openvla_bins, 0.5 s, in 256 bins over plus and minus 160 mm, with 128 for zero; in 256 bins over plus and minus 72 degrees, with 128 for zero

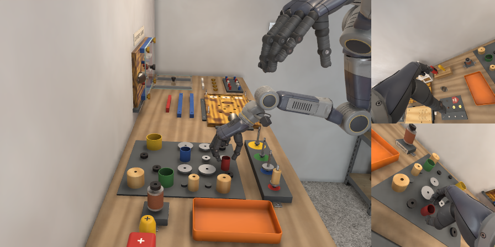R 138 112 1047, -4 91 41, -100 -1 -8, 37, tips 15 21 124, 24 73 125, 6 73 125, -10 40 66, -21 39 60. L 189 -106 529, -3 91 41, 97 -7 23, 96, tips 15 12 123, 21 -106 124, 4 -106 125, -13 -107 122, -28 -104 102. Base. Camera 574, 4 -91 -41

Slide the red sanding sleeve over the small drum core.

128 135 131 128 128 128 91 128 131 128 128 125 128 128 125 128 128 128 128 128 128 128 128 128 128 128 128 128 255 128 128 128 128 128 128 128 128 128 128 128 128 128 128 128 128 128 128
